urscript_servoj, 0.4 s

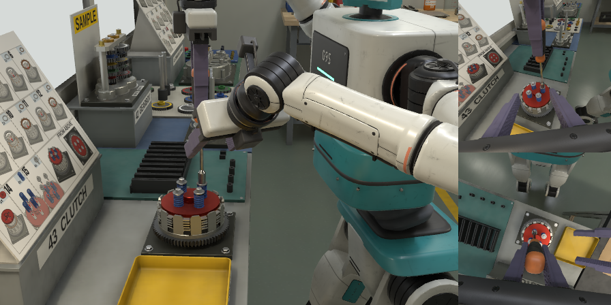R joints 143 5 -117 87 -36 80 63, 391 13 271, 1 1 -100, -1 100 1, 29. L joints 85 80 -73 130 -59 52 -29, 384 130 223, 22 -77 -60, -96 -28 0, 65. Torso joints 357. Base. Camera 484 970 549, -14 -92 -37, -99 15 0
servoj([2.4893, 0.0863, -2.0406, 1.5168, -0.6235, 1.3918, 1.1050]) # right
rq_move(197) # right
servoj([1.4884, 1.3915, -1.2661, 2.2628, -1.0265, 0.9147, -0.5138]) # left
rq_move(126) # left
set_torso([0.357])
set_base([0.000, 0.000, 0.0000])

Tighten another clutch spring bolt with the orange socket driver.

servoj([2.5876, 0.0243, -2.1715, 1.5155, -0.4841, 1.3325, 1.8971]) # right
rq_move(255) # right
servoj([1.4879, 1.3909, -1.2666, 2.2626, -1.0277, 0.9141, -0.5133]) # left
